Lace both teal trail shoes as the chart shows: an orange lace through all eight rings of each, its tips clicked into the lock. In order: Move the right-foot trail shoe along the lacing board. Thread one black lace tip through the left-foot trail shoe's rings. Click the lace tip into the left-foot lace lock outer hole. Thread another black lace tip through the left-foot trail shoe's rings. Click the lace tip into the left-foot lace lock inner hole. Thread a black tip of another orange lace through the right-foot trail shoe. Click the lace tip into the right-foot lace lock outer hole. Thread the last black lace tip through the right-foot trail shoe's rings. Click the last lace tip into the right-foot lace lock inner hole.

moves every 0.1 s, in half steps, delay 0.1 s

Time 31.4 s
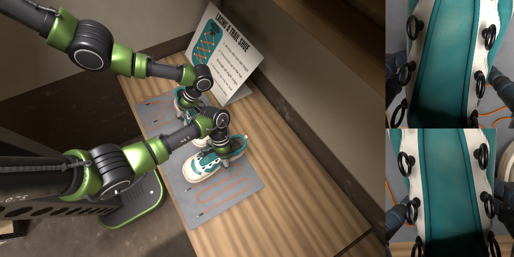C565 R526684303500600500456500590077t500455646i512551647m488548647e449604271 L499684353510599505412512454081t500547646i512447647m488451647e430588353

Lt500489499i500513500m500512500
Lt500480497i500521499m500522498
Lt500477496i500522499m500523498
Lt500475496i500523499m500524498
hold
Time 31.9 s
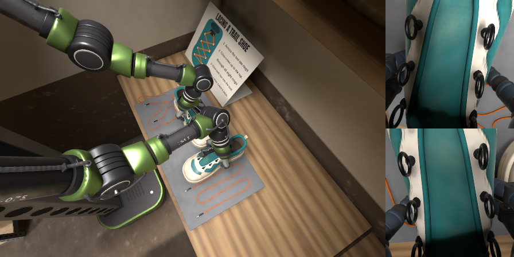C565 R526684303500600500456500590077t500455646i512551647m488548647e449604271 L499684353510599506412512454077t500546645i512450647m488453647e430588353

hold
L496486500
L496476500
L495468504500512500500
L497468508500524500500
L497476512500538500500
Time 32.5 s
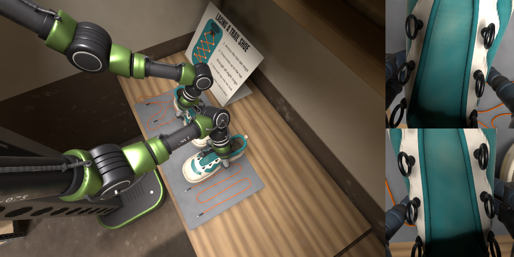C565 R526684303500600500456500590077t500455646i512551647m488548647e449604271 L498681353511599505411512457077t500546645i512450647m488453647e428590353

L500484513500542500500
L499492512500544500500
L498494510500546500500
L497496508502546499500
L499496507502546499500
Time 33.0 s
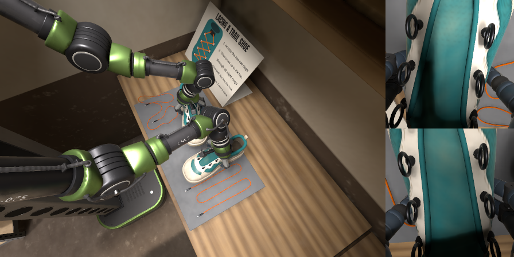C565 R526684303500600500456500590077t500455646i512551647m488548647e449604271 L499679356512599501402512487077t500546645i512450647m488453647e429590353

L500496504502544499500
L501496502500544500500
L503496501500544500500
L502496499500546500500
L501494497500546500500
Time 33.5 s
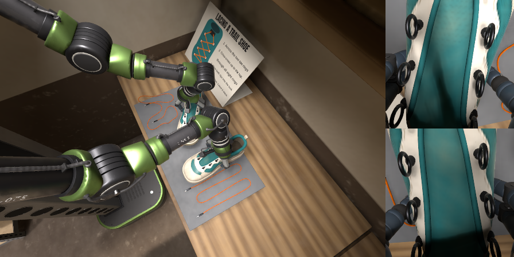C565 R526684303500600500456500590077t500455646i512551647m488548647e449604271 L499679356512599498402512516077t500546645i512450647m488453647e429589352

L502494495502546499500
L502496495502544499500
L503496492502544499500
L502496490500544500500
L503496488500546500500
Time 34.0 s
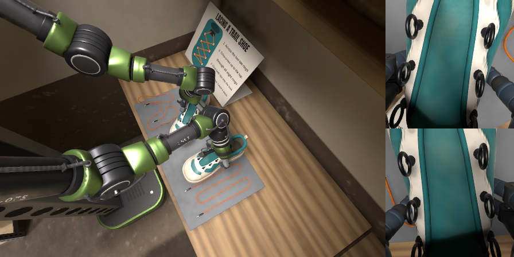C565 R526684303500600500456500590077t500455646i512551647m488548647e449604271 L501679355510599495413512548077t500546645i512450647m488453647e429589350

L504496485500546500500
L503496483500546500500
L502496481499544498500
L501498479499544498500
L503504479499544498500
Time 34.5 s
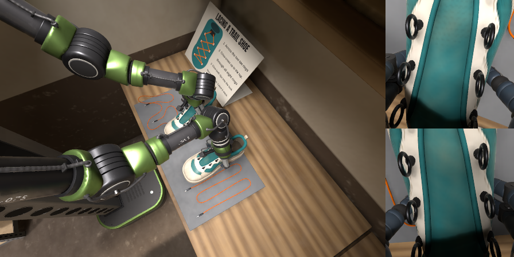C565 R526684303500600500456500590077t500455646i512551647m488548647e449604271 L502679351508599491437512576077t500546645i512450647m488453647e427591347

L506510480502540499500
L502520486502528499500
L500522491
L496516497
hold
